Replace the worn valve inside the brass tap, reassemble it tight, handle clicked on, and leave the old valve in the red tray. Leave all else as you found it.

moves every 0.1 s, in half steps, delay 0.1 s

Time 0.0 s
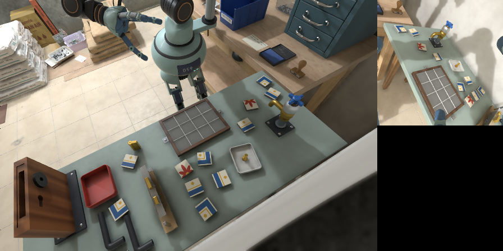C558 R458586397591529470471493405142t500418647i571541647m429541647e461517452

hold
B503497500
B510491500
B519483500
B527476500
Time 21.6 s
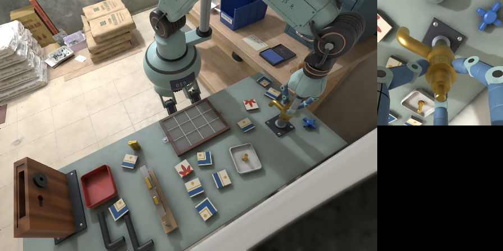C558 R574628344500600500555500417031t500477646i522512646m482512645e514542402

R503500503500398500500
R503500503500396500500
R501500503500396500500
R501500503502396501500i479482487m519491490
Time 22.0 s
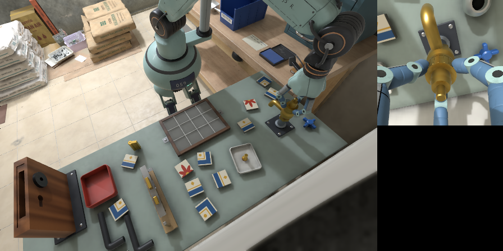C558 R575628343500600500598500478031t500477646i522512646m482512645e514541402

R500500504502396501500
R499500504500398500500
R499500504500398500500i478481486
R499500504500396500500
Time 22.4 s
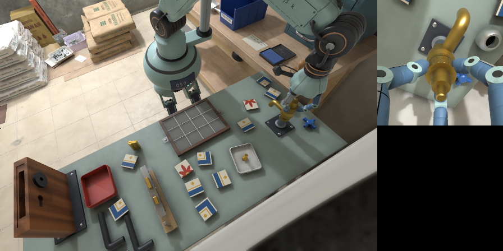C558 R575628344500600500585500552031t500477646i522513646m482512645e514542402

R497500501502396501500
R497500501502396501500
R496500500500396500500
R496500500500398500500
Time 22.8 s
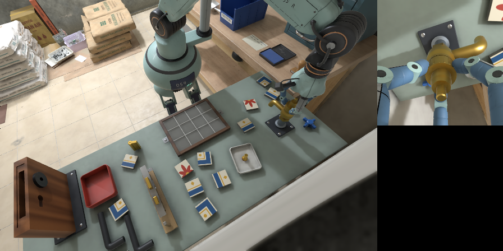C558 R575628344500600500523500597031t500477646i522512646m482511645e515542402

R496500500502396501500
R496500499502404501500
R496500499500440500500
R497500497500478500500
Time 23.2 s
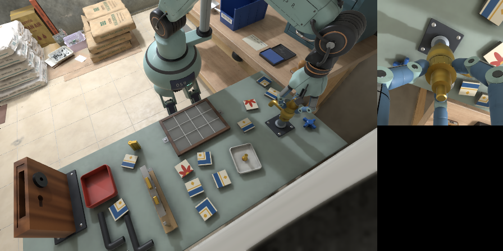C558 R575628344500600500451500587031t500477646i522512646m482512645e515542402

hold
hold
R497502497500502500500t500513494i482486490m514494493
R497502497500504500500t500505498i494495497m505498498
R497500497500508500500t500499500i501500500m499500500
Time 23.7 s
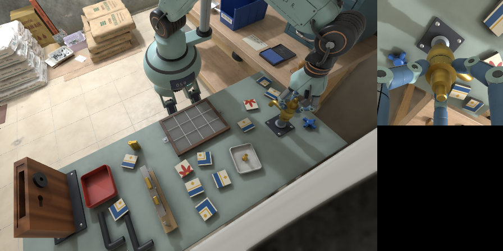C558 R575628344500600500442500582031t500477646i522513646m482512645e514541402

R497500497500518500500t500497500i503501500m498501500
R497502497500554500500t500495500i504502500m497502500
R498502499500590500500
R500500500500606500500t500498500i502501500
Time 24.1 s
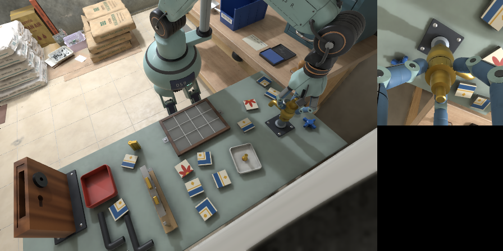C558 R575628344500600500459500591038t500473646i524514646m478514646e514541402

R500500500499608502500
R500500500499610502500m498500500
R500500500500610500500
R500500500500612500500t500499500
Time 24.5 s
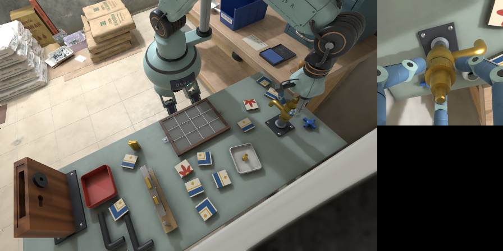C558 R575628344500600500537500593041t500471646i526515646m477514646e514541402

R500500500500610500500m498501500
R500500500500608500500t500498501i501500500m498501501
R500500500500610500500m498501501
R500500500499612502500
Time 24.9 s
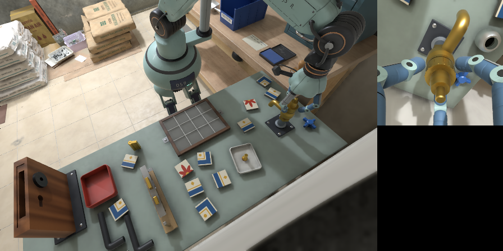C558 R575628344500600500593500536043t500470646i526515646m475515646e514541402

R500500500499610502500
R500500500500610500500
R500500500498608499500
R500500500498608499500
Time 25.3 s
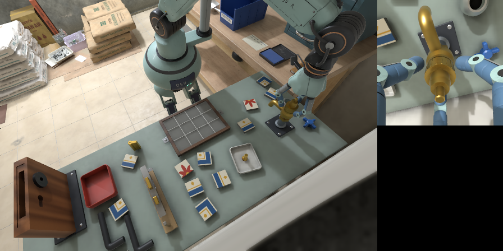C558 R575628344500600500584500446045t500469647i527515646m474516647e514541402

R500500500500610500500
R500500500500612500500
R500500500500610500500
R500500500500610500500
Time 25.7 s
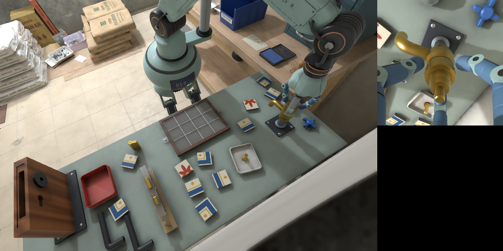C558 R575628344500600500528500404045t500469647i527515646m474516647e514541402

R500500500500610500500
R500500500499610502500
R500500500499602502500
R500500500498564499500
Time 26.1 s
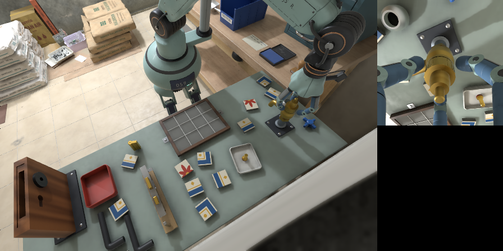C558 R575628344500600500448500414045t500469647i527515646m474516647e514542402

hold
hold
hold
Rt500505500i491495500m504497500
hold
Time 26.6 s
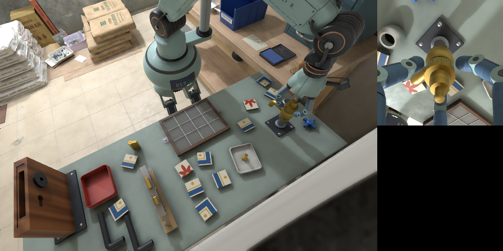C558 R575628344500600500427500432045t500469647i527515646m474516647e514541402

Rt500505500i496498500m504497500
Rt500505500m504498500
Rt500501500m504498500
Rt500504498i494497498m505497498
Rt500511495i484491493m513492494
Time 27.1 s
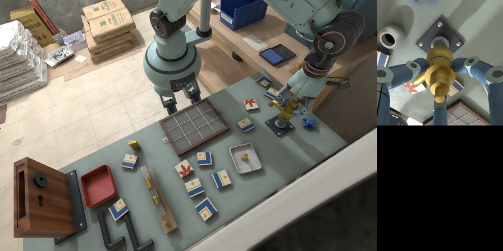C558 R575628344500600500427500432034t500475647i521512647m479512647e514541402

Rt500515494i480489490m517490491
R500500500500476500500i482489491
R500500500502432501500
R500500500502400501500t500514494m517491491
R500500500500390500500t500515494i481488490m519490491
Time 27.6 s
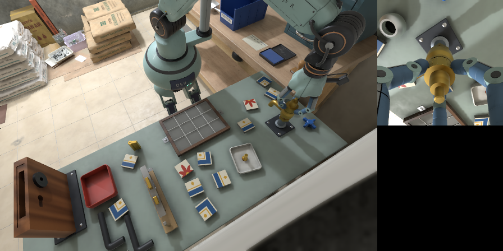C558 R575628344500600500453500412031t500476646i520512646m479511646e514541402

R500500500500388500500t500517493i479487489m521489489
R500500500502390501500t500519491i477485486m523488487
R500500500502388501500
R498500499500390500500
